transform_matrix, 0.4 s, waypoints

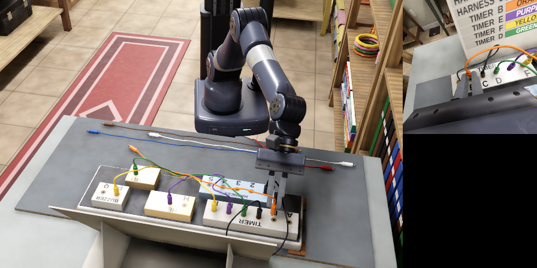R 778 75 237, 68 -16 -71, -22 -98 1, 11. Base. Camera 1468 -109 1022, -77 2 -64, 2 100 1
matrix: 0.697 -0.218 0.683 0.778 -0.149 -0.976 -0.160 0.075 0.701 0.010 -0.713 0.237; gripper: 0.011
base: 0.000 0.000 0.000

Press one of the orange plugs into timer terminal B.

gripper: 0.000
